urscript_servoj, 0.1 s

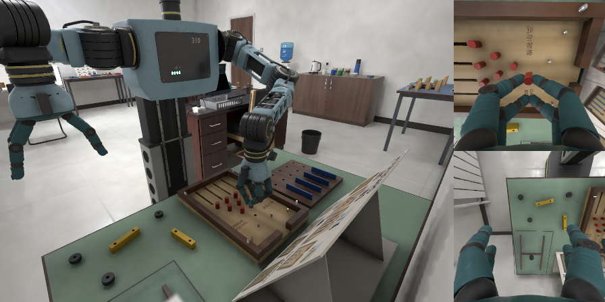R joints 83 111 -77 134 96 -93 -67, 289 -411 1079, 0 0 -100, 0 100 0, 112, tips 19 -66 131, 19 66 131, -19 66 131, -19 -66 131. L joints 65 9 -92 77 67 -80 -109, 439 -23 861, -1 1 -100, 100 1 -1, 8, tips 18 11 131, 19 -14 131, -19 -6 128, -19 6 128. Torso joints 780. Base. Camera 786 -434 1256, -68 61 -41, 67 74 -2
servoj([1.4423, 1.9451, -1.3438, 2.3425, 1.6760, -1.6160, -1.1656]) # right
rq_move(0) # right
set_thumb([0.019, -0.066, 0.131]) # right
set_index([0.019, 0.066, 0.131]) # right
set_middle([-0.019, 0.066, 0.131]) # right
set_ring([-0.019, -0.066, 0.131]) # right
servoj([1.1261, 0.1516, -1.6006, 1.3455, 1.1646, -1.3938, -1.8954]) # left
rq_move(236) # left
set_thumb([0.018, 0.011, 0.131]) # left
set_index([0.019, -0.014, 0.131]) # left
set_middle([-0.019, -0.006, 0.128]) # left
set_ring([-0.019, 0.006, 0.128]) # left
set_torso([0.780])
set_base([0.000, 0.000, 0.0000])

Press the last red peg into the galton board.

servoj([1.4428, 1.9439, -1.3433, 2.3435, 1.6772, -1.6164, -1.1636]) # right
servoj([1.0946, 0.0927, -1.6090, 1.2442, 1.1441, -1.3431, -1.9165]) # left
rq_move(255) # left
set_thumb([0.018, -0.001, 0.126]) # left
set_index([0.019, 0.005, 0.122]) # left
set_middle([-0.019, 0.003, 0.124]) # left
set_ring([-0.019, -0.003, 0.124]) # left
